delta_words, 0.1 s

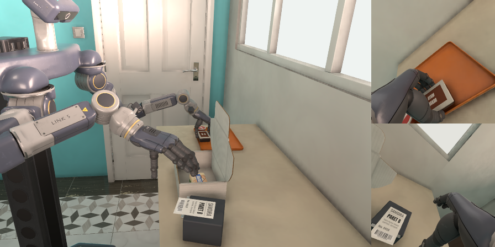R -23 367 620, 33 94 -10, 90 -34 -26, 96, tips 15 -12 123, 21 106 124, 4 106 125, -13 107 122, -28 104 102. L 108 572 1328, 1 100 0, -99 1 -12, 52, tips 15 -9 125, 21 -76 125, 4 -75 125, -13 -76 122, -27 -74 109. Base. Camera 599, 1 36 93, 100 -2 0

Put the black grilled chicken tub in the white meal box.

R right 0t500500500i500500500m500500500r500500500 L right 0 tipaway 0 close 15t500492499i500503499m501500499r500500500l500502500 B500500500
